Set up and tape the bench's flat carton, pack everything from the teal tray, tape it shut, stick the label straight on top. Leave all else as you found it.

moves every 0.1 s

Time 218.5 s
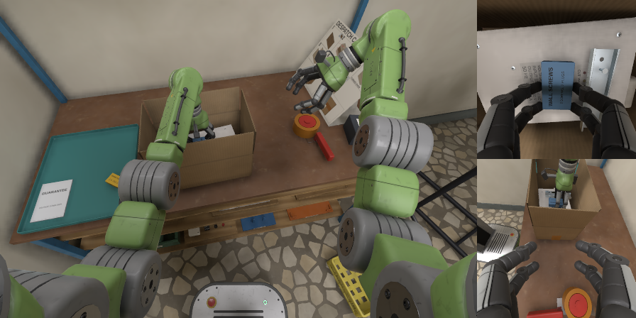C555 R544611382434575498481486597060t519462647i518538646m482538646r482462646e566577309 L463658378500600500402500479043t519530646i518471646m482471646r482530646e456598301 E500555

L499498498501500500500t500501500i500499500m500499500r500501500
L500496498t500500499r500499500
L500487498t500506500i500493500m500493500r500506500
L500475498t500503500i500496500m500496500r500503500
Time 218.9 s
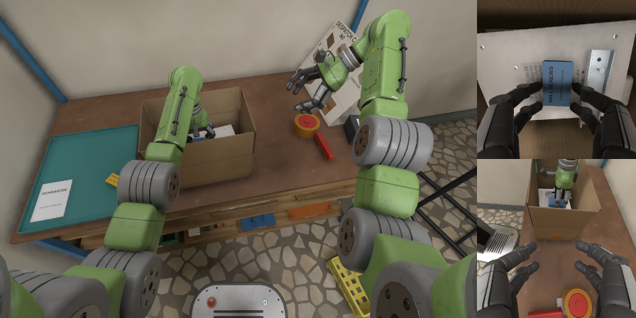C555 R544611382434575498481486597060t519462647i518538646m482538646r482462646e566577309 L463654378500600501402500479050t519533646i518468646m482468646r482532646e456598300 E500555

L499459499t500505500i500494500m500494500r500506500
L499448498t500503500e500476507
L499439499
L498437499e500468511
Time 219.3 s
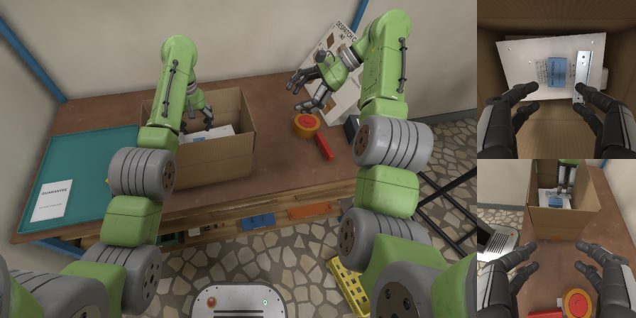C555 R544611382434575498481486597060t519462647i518538646m482538646r482462646e566577309 L463633378500600501402500479057t519537646i518464646m482464646r482536646e456589301 E500555

Re500501502 L493438501499499500500e498466513
L485443505499498500500
L471453511499496500500e487466521
Re500502502 L458463517499494500500e481472524
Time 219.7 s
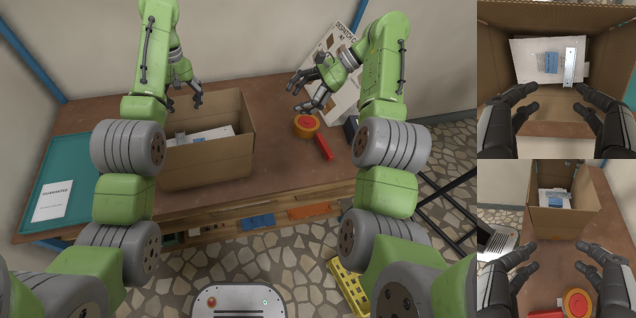C555 R544611382434575498481486597060t519462647i518538646m482538646r482462646e566578309 L455612381500600500403500475057t519537646i518464646m482464646r482537646e453575306 E500555

L448471519500492499500
L443475519500491499500
L440481515500490500500
L438486512501488501500
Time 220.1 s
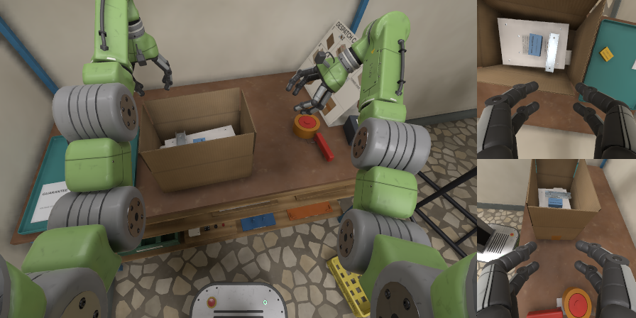C556 R544612382434575498481486597060t519462647i518538646m482538646r482462646e566579309 L432603388501600499407501462057t519537646i518464646m482464646r482537646e442564315 E500555

Re500501502 L437493508501486501500e467492515
L436499504501485500500
L437507497501484500500
L439515490501483500500
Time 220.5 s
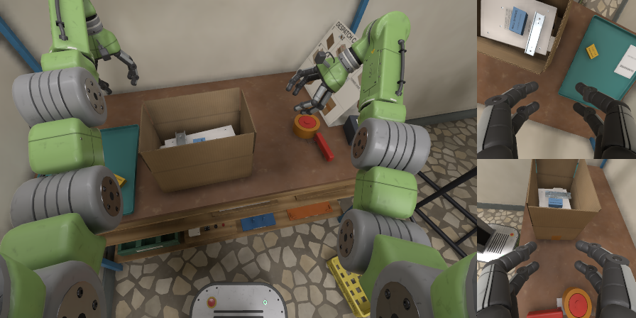C556 R544612382434575498481486597060t519462647i518538646m482538646r482462646e567579309 L407604390502600499418501443057t519537646i518464646m482464646r482537646e429560318 E500555

L445525482501483501500
L451533475501483501500
L461540469501483501500
L469543465500484501500
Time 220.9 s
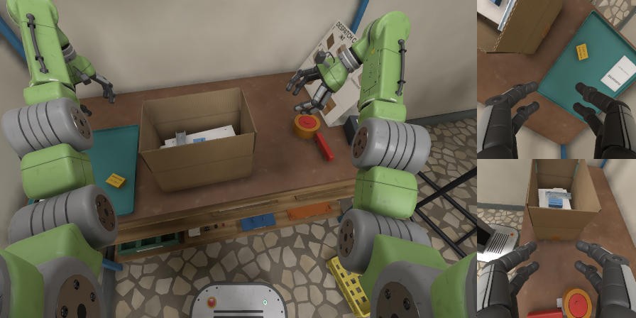C556 R544611382434575498481486597060t519462647i518538646m482538646r482462646e567579309 L388618380502600500434501425057t519537646i518464646m482464646r482537646e419571312 E500555

L479547462500486501500
L486548461500487500500
L494550460499488500500e504549469
Re500496502 L499550460499490500500e508549469
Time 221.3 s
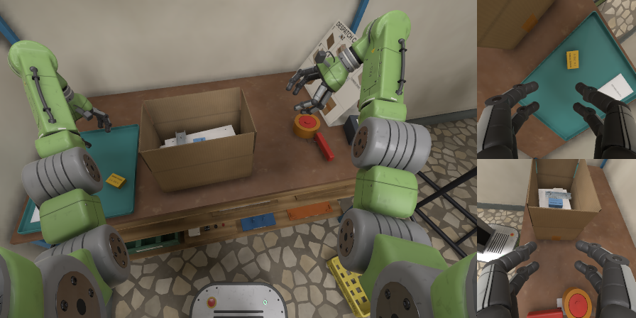C555 R544611382434575498481486597060t519462647i518538646m482538646r482462646e567578309 L382635367501600501447501415057t519537646i518464646m482464646r482537646e418591300 E500555

Re500495501 L506552460499492500500e512549468
L511549463499493500500
L511543468499494500500
L509531476500496500500
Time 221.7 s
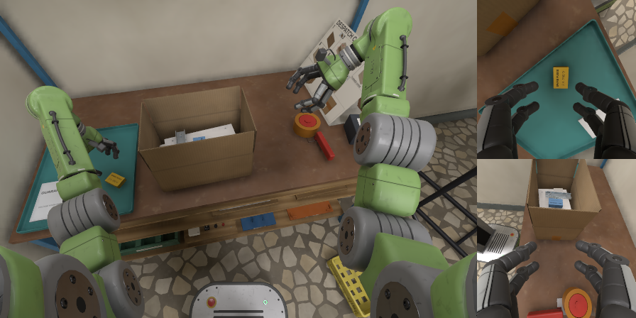C555 R544610382434575498481486597060t519462647i518538646m482538646r482462646e567576309 L386655351500600501456501410057t519537646i518464646m482464646r482537646e424608287 E500555

L505517486499498500500
hold
hold
L500500500500500500500
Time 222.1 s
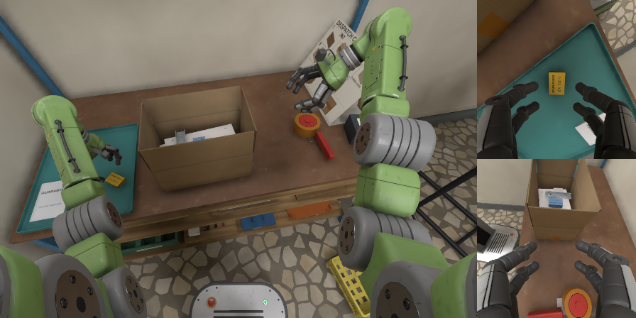C555 R544610382434575498481486597060t519462647i518538646m482538646r482462646e567576309 L387658349501600500457500410057t519537646i518464646m482464646r482537646e425611284 E500555

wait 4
L501499499
hold
hold
L501499499
hold
hold
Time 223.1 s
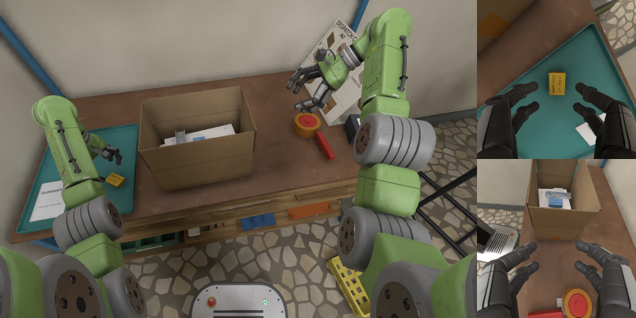C555 R544610382434575498481486597060t519462647i518538646m482538646r482462646e567576309 L387658349500600500457500409057t519537646i518464646m482464646r482537646e425611284 E500555

L499507499
L498515499
L497524500
L497529500
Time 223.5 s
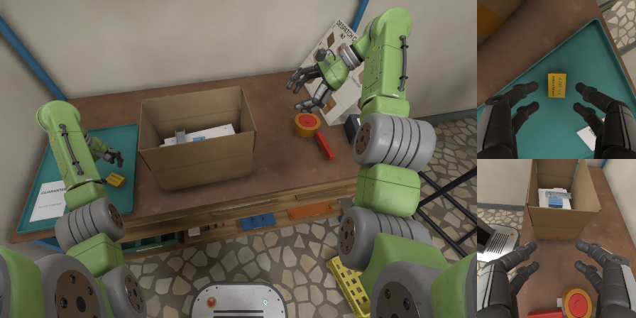C555 R544610382434575498481486597060t519462647i518538646m482538646r482462646e567576309 L386662349501600500458500409057t519537646i518464646m482464646r482537646e425613284 E500555

L498529499
L499524499
L500520499
L500518499
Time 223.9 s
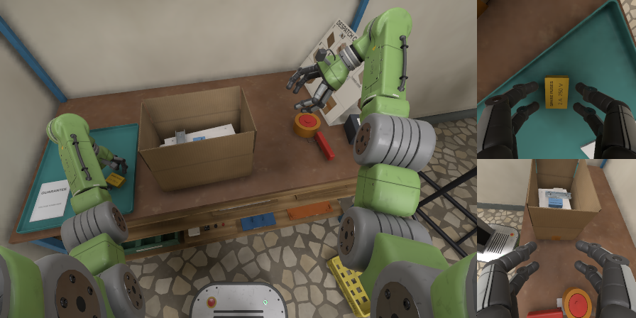C555 R544610382434575498481486597060t519462647i518538646m482538646r482462646e567576309 L385675349501600500458500409057t519537646i518464646m482464646r482537646e425617283 E500555

L500511499
L500504499
hold
Lt500498500i500503500m500503500r500497500
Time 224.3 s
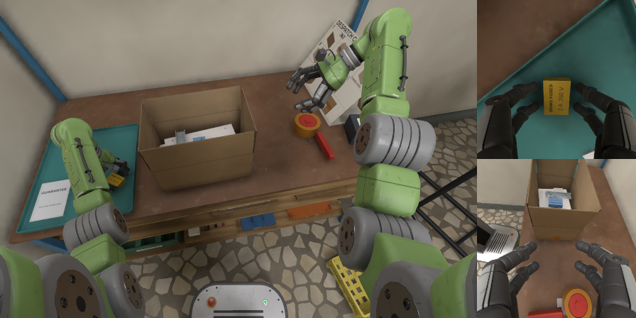C555 R544610382434575498481486597060t519462647i518538646m482538646r482462646e567576309 L385678349501600500458500409057t519537646i518464646m482464646r482537646e425619283 E500555

Lt500492500i500508500m500508500r500492500
Lt500488500i500512500m500512500r500488500
Lt500498500i500502500m500501500r500499500
Lt500494499i500511498m500511498r500490498
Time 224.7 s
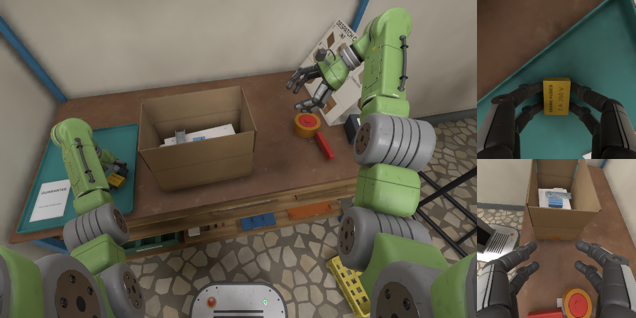C555 R544610382434575498481486597060t519462647i518538646m482538646r482462646e567576309 L385678349500600500457500409040t519528646i518472646m482472646r482528646e425619283 E500555

Lt500485496i500523493m500523493r500478493
Lt500475491i500534486m500534486r500466486
Li500532486m500532486r500467486
Li500531487m500531487
Lt500479492r500469487
